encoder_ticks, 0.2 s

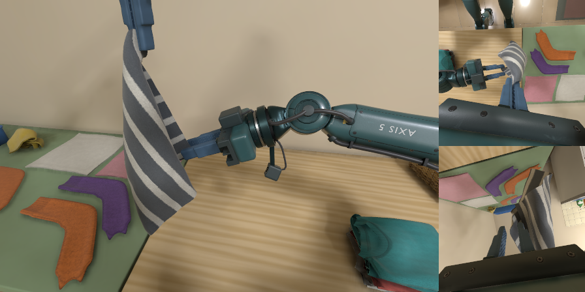R joints 96 29 -89 102 -55 30 -33, 436 111 243, 1 92 -39, -100 1 0, 24. L joints 146 27 -108 74 -44 112 32, 404 155 428, -1 0 -100, 29 96 0, 2. Torso joints 303. Base. Head 8 32. Camera 118 13 453, 84 12 -53, 14 -99 0
3138,2378,1039,3213,1426,2391,1678,24,3708,2350,819,2894,1547,3327,2409,2,303,0,0,2048,2139,2411

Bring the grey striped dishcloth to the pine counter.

3138,2378,1039,3213,1426,2391,1678,16,3708,2350,819,2894,1547,3327,2409,1,303,0,0,2048,2140,2411
